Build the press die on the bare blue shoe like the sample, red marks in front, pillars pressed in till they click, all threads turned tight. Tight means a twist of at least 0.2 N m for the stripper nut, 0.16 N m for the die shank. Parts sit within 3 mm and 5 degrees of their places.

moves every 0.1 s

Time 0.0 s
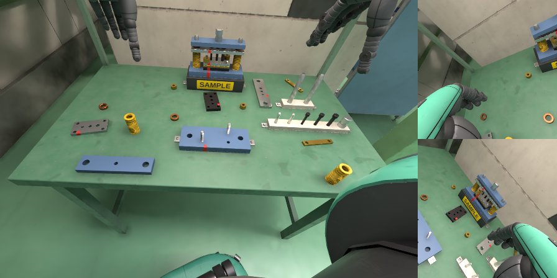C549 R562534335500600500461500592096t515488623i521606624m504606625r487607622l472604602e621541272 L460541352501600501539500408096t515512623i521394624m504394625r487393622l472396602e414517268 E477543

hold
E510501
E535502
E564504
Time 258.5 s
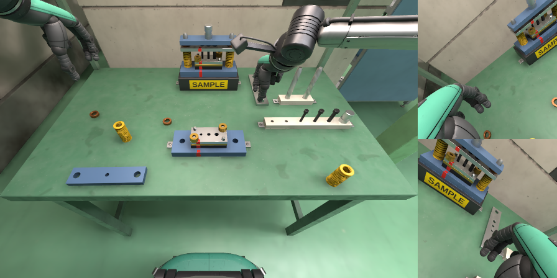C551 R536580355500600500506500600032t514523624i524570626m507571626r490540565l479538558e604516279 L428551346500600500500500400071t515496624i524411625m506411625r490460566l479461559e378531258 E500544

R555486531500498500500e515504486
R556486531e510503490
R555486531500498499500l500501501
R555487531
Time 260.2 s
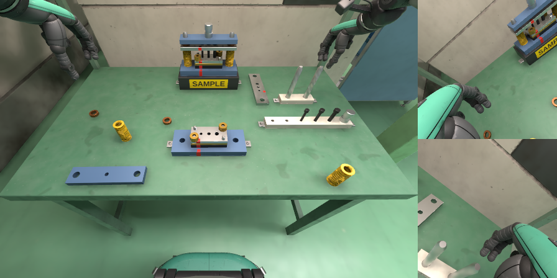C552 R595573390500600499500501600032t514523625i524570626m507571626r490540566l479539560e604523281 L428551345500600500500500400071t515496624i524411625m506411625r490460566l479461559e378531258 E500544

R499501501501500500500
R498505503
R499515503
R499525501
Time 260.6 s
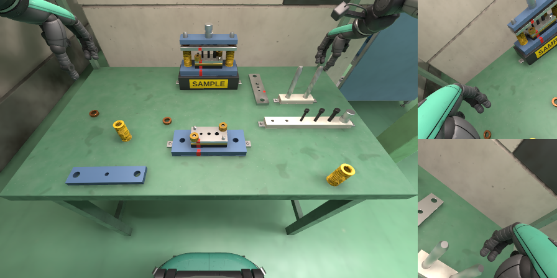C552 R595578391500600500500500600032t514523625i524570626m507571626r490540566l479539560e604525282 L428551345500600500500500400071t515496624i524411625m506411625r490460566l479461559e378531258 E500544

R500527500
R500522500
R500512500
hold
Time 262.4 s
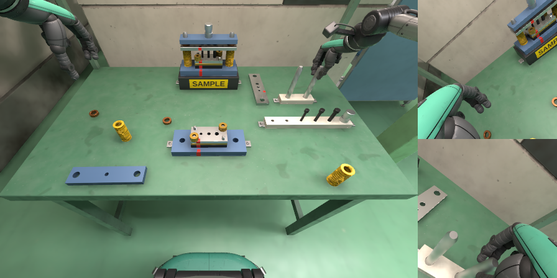C552 R595586391500600500500500600010t515533625i524558626m506558625r490540565l478539558e603529282 L428551345500600500500500400071t515496624i524411625m506411625r490460566l479461559e378531258 E500544

Rt503520493i498489496m500491496r500500497
R500496499r500500497l501501498
R500491499i497488496r500500497l501500498
R500483500t503520493m499490496r500500497l500500498e500491498
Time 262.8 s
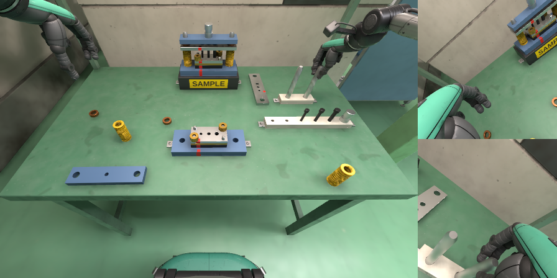C552 R595585390500600500500500600009t515534624i525558626m506558625r490540562l479540556e604528282 L428551345500600500500500400071t515496624i524411625m506411625r490460566l479461559e378531258 E500544

R500476500t503521492r500500497l500500498e499488499
R493472495l500500498
R483472487r500501497l500501498
R471477479500501500500
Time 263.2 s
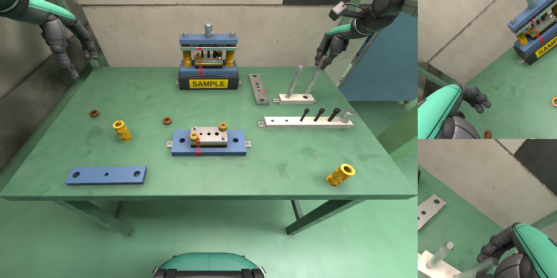C552 R591574388500600500500500600009t515534624i524558626m506558626r491540558l479540553e605523280 L428551345500600500500500400071t515496624i524411625m506411625r490460566l479461559e378531258 E500544

R460484471
R454490466i497487495r499501499l500501499
R452493465e510490487
R452493466e505490490
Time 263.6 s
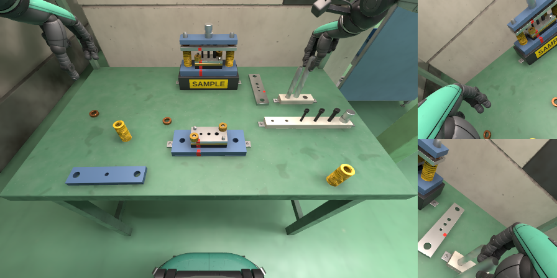C551 R573570375500600500501500600009t515534624i524558626m506558626r490542557l478541551e611519273 L428551345500600500500500400071t515496624i524411625m506411625r490460566l479461559e378531258 E500544

R452493466t502520493r500502499e502490494
R453496465e500492497
R452492466
R451493465
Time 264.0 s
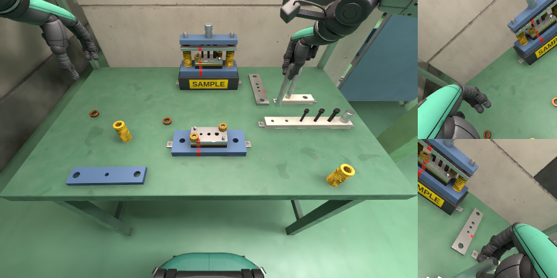C552 R556568362500600500501500600009t515534624i524558626m506558626r490543556l478542551e611515271 L428551345500600500500500400071t515496624i524411625m506411625r490460566l479461559e378531258 E500544

R451493465
R452493465e488489509
R454494466e485485510
R457496469
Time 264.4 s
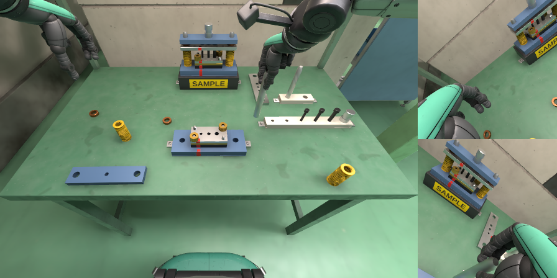C552 R535566347500600500501500600009t515534624i524558626m506557626r490543556l478542551e606510275 L428551345500600500500500400071t515496624i524411625m506411625r490460566l479461559e378531258 E500544

R462497472
R471503478
R483510487
R492514495
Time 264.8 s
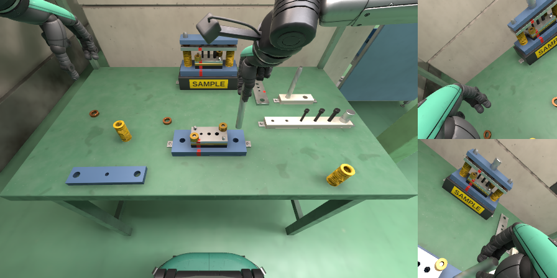C552 R521567336501600500501500600009t515534624i524558626m506557626r490543556l478542551e601508280 L428551345500600500500500400071t515496624i524411625m506411625r490460566l479461559e378531258 E500544

R498515499
R500516500
R500515499e499503502
R500514499e498501502
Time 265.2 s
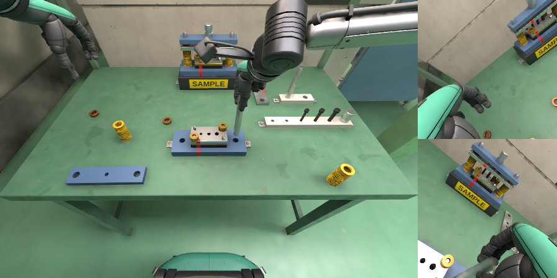C552 R520574335500600500501500600009t515534624i524558626m506557626r490543556l478542551e600510281 L428551345500600500500500400071t515496624i524411625m506411625r490460566l479461559e378531258 E500544

R500513500
R500510500
hold
hold
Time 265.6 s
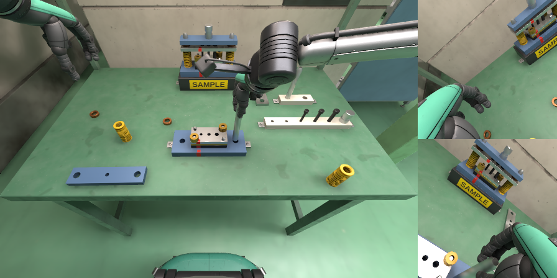C551 R520579335500600500501500600009t515534624i524558626m506557626r490543556l478542551e599512282 L428551346500600500500500400071t515496624i524411625m506411625r490460566l479461559e378531258 E500544

hold
hold
hold
hold
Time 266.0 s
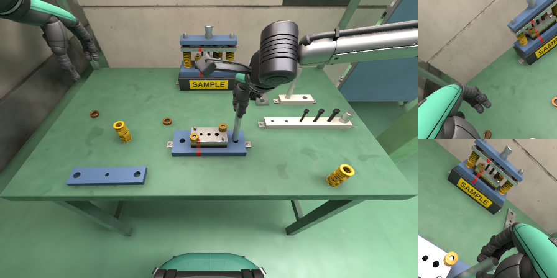C551 R520579335500600500501500600009t515534624i524558626m506557626r490543556l478542551e599512282 L428551346500600500500500400071t515496624i524411625m506411625r490460566l479461559e378531258 E500544

hold
R500498500
hold
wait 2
R500500499501500500500
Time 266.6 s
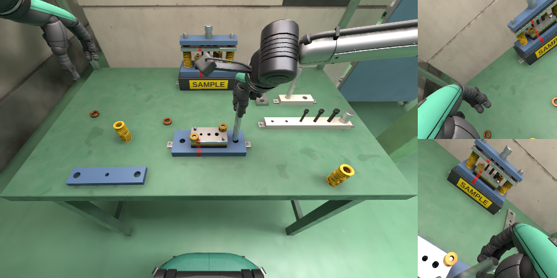C551 R520579335500600500501500600009t515534624i524558626m506557626r490543556l478542551e599512282 L428551346500600500500500400071t515496624i524411625m506411625r490460566l479461559e378531258 E500544

R501501498502500500500
R502502497502500500500
R502503497502500500500t501520493i497486494m500491495
R502503497502500500500
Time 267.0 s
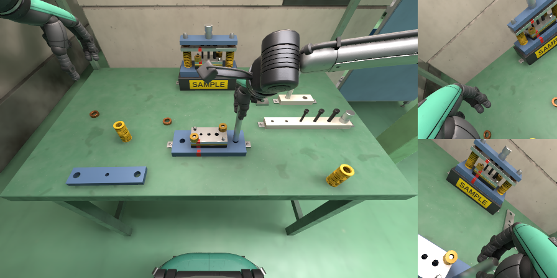C551 R520581335500600503501497600009t514534625i523558626m506557625r490543556l478542551e600513282 L428551346500600500500500400071t515496624i524411625m506411625r490460566l479461559e378531258 E500544

R501503498502500500500
R500503499
R500503500
R500503500
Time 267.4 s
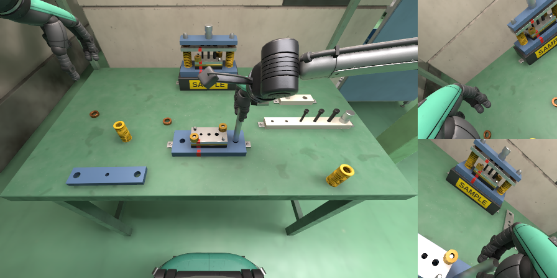C551 R521582335500600504501496600009t514533625i523557626m506557625r490543556l478542551e600513282 L428551346500600500500500400071t515496624i524411625m506411625r490460566l479461559e378531258 E500544

R500505499
R500499500
R501499500i498488495m500491496
R501499501
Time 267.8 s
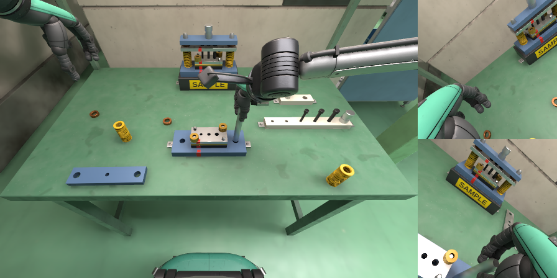C551 R521582334500600504501496600009t513533625i523557625m506558625r490543556l478542551e600514282 L428551346500600500500500400071t515496624i524411625m506411625r490460566l479461559e378531258 E500544

hold
hold
hold
R500496499
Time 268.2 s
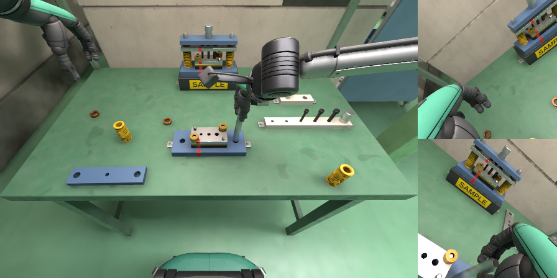C551 R521582334500600504501496600009t513533625i523557625m506558625r490543556l478542551e601514282 L428551346500600500500500400071t515496624i524411625m506411625r490460566l479461559e378531258 E500544

R500493499t504521493
R500493500
hold
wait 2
R500499500
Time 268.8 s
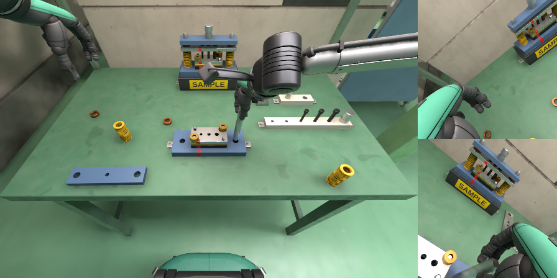C551 R521580334500600504501496600009t514533625i523557625m506558625r490543556l478542551e601513281 L428551346500600500500500400071t515496624i524411625m506411625r490460566l479461559e378531258 E500544

R500500500499500500500
R499502500498500500500
R499502500497500499500
R499503500t505522493
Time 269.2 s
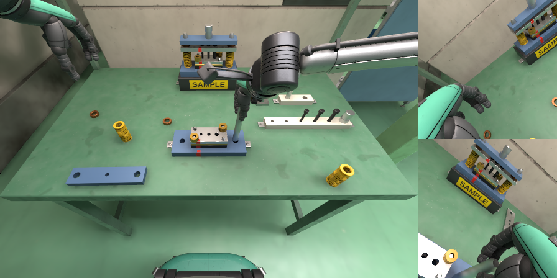C551 R521581334501600501501499600009t514533625i523557625m506558625r490543556l478542551e600513282 L428551346500600500500500400071t515496624i524411625m506411625r490460566l479461559e378531258 E500544

R500503500
R500504499
R500504499
R500503500
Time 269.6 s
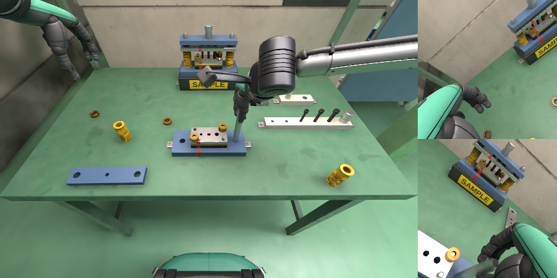C551 R520583334501600501500499600009t514533625i524558626m506558625r490543556l478542551e600514283 L428551346500600500500500400071t515496624i524411625m506411625r490460566l479461559e378531258 E500544

hold
hold
hold
R500503500t505525489i497485494m499489494
R500507500t505526489m499488494
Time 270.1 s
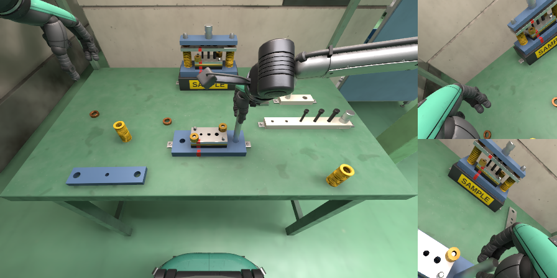C551 R521584335501600501501499600009t514534625i523558626m506558625r490543556l478542551e600515283 L428551346500600500500500400071t515496624i524411625m506411625r490460566l479461559e378531258 E500544

R500509499
R500509498
R500509498i497484493
R501512497
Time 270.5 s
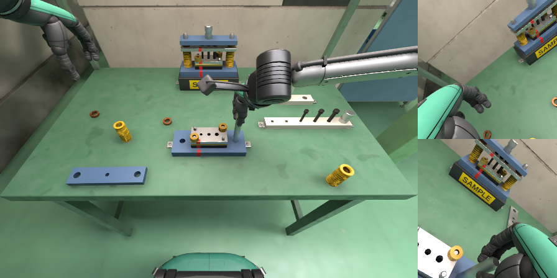C551 R520587335501600502500498600009t515534624i523558626m506557625r490543556l478542551e599516284 L428551346500600500500500400071t515496624i524411625m506411625r490460566l479461559e378531259 E500544

R501516497e499502502
R502519497t503526490i498486495
R502518497
hold
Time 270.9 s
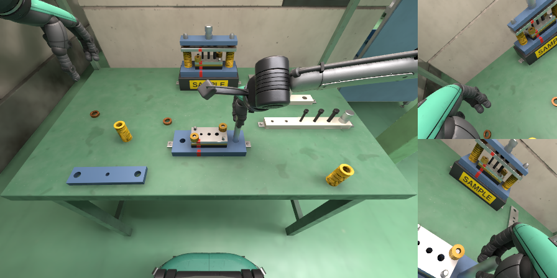C551 R520589335501600503501497600008t515534624i524557625m505557624r490543556l478542551e599516284 L428551346500600500500500400071t515496624i524411625m506411625r490460566l479461559e378531259 E500544

hold
hold
R501507499499500500500t501513496i499493498m500494498
R501501499500500500500t500499500i500499500m500499500
R501500500i500501500m500501500
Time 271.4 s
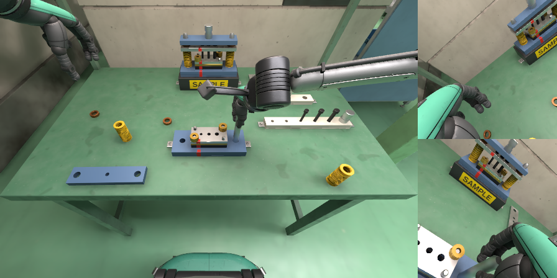C551 R520588334500600503501497600009t515534624i524558626m505558625r490543556l478542551e599516284 L428551346500600500500500400071t515496624i524411625m506411625r490460566l479461559e378531259 E500544

R500498500t500498500i499501500m500501500
R499491499t500499500i499502500m500502500
R500481499t500498500i500502500m500503500
R500469499t500493500i500510499m500509499r500498503l500500502
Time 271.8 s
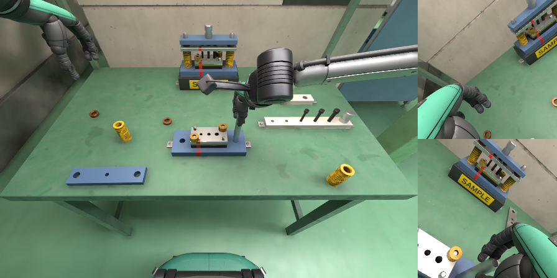C551 R520584334501600503501497600015t515531624i524561626m505561625r490543556l478542551e600515283 L428551345500600500500500400071t515496624i524411625m506411625r490460566l479461559e378531258 E500544

R502461501t500492500i500510499m501512499r500499503l500499503e504484491
R514464512m501507500r500498506l501497504e510488487
R527473524r500499503l501498505e514495485
R537485534499500501500l500500503e516504486
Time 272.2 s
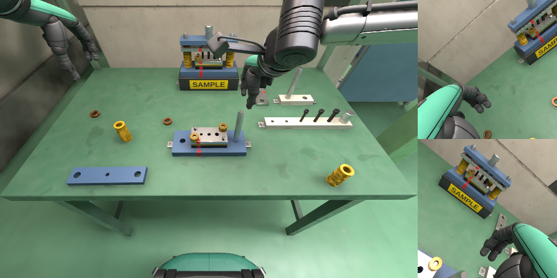C551 R524571338501600503501497600032t515524624i524570625m506571625r490541561l479539555e604511278 L428551346500600500500500400071t515496624i524411625m506411625r490460566l479461559e378531259 E500544

R542492539r500500502l500500503e515508488
R544497540499500500500e511509492
R544498540r500500502e507507495
R544497540r500500502l500500501e504504497
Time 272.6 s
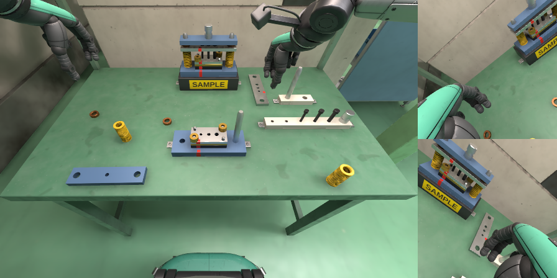C551 R544568356500600501500499600032t515523624i524570625m506570625r490541563l478539559e608514274 L428551346500600500500500400071t515496624i524411625m506411625r490460566l479461559e378531258 E500544

R544497540r500500502
R543497540500500500500
R543498540r500499501
R543499540r500499501
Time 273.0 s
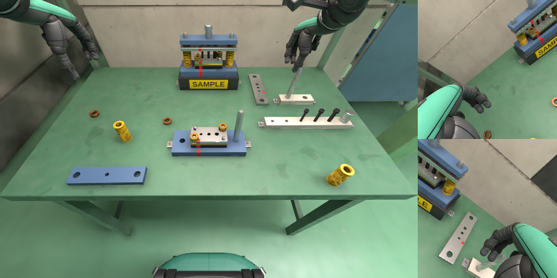C551 R562566374499600500500500600032t515523624i524570625m506570625r490541565l478539559e608516276 L428551345500600500500500400071t515496624i524411625m506411625r490460566l479461559e378531258 E500544

R542501539500500500500
R534508532
R525515523
R513518513e493506508
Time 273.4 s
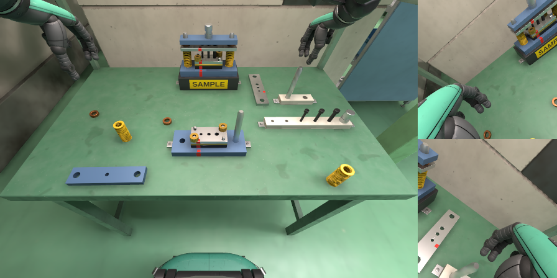C551 R577570388499600500500500600032t515523624i524570625m506570625r490540566l478539559e603520282 L428551345500600500500500400071t515496624i524411625m506411625r490460566l479461559e378531258 E500544

R504516504
R499509500
R499503499500500499500
hold
